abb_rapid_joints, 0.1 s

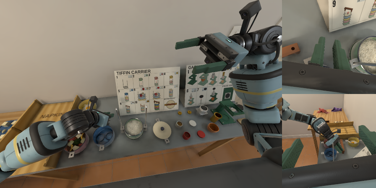R joints 70 40 -6 111 -56 79 -39, 430 -179 454, -2 99 -12, 99 4 17, 110. L joints 63 45 -57 125 -146 68 38, 496 128 106, 57 -36 -74, -51 -86 2, 17. Torso joints 436. Base. Head -7 45. Camera 179 -10 569, 70 -9 -71, -13 -99 0
T_ROB_R: MoveAbsJ [69.9,39.7,-5.9,111.3,-56.2,78.7,-39.3], vmax, fine, tool0;
T_ROB_R: g_MoveTo 110.0;
T_ROB_L: MoveAbsJ [63.0,44.7,-56.8,124.8,-145.7,67.6,38.2], vmax, fine, tool0;
T_ROB_L: g_MoveTo 17.0;
Set_torso [435.5];
Set_base [0.0,0.0,0.0];
Set_head [-7.3,44.9];

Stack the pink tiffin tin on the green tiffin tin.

T_ROB_L: MoveAbsJ [61.2,44.6,-56.3,128.5,-152.3,74.8,48.4], vmax, fine, tool0;
T_ROB_L: g_MoveTo 20.0;
Set_base [-0.1,-0.2,0.0];
